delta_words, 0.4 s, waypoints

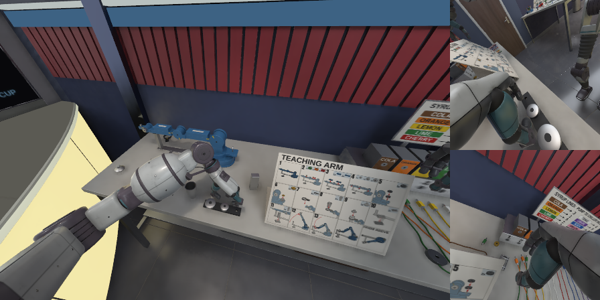R 663 370 317, 0 100 -1, 55 1 84, 54, tips 21 21 153, 30 95 154, 5 96 154. L 4 590 372, -1 100 -1, -91 0 42, 30, tips 24 -23 133, 24 -93 135, 9 -54 93. Base. Head 3 39. Camera 1482, 0 63 78, 100 0 0

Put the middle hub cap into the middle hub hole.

R right 0 open 1t500500500m500500500 L left 7 up 4 away 2 tipaway 1 ccw 27 tipright 1 open 1t500500500m500500499 B500500500
